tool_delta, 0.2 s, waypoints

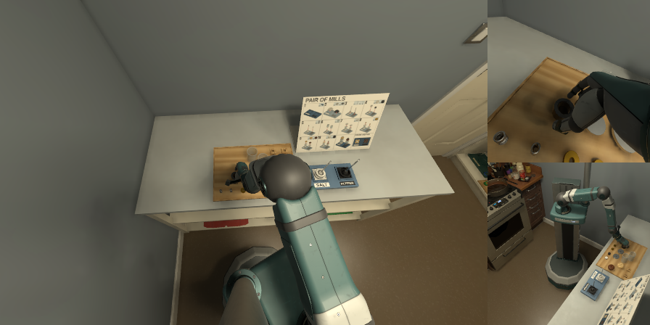R -41 850 379, -34 94 3, 8 0 100, 38, tips 15 10 124, 15 83 126, 7 43 74. Base. Head 62 62. Camera 885, 0 88 47, 100 0 0

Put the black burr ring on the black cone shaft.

R500500500500500500493t500505500i500496500m500500500 B500500500
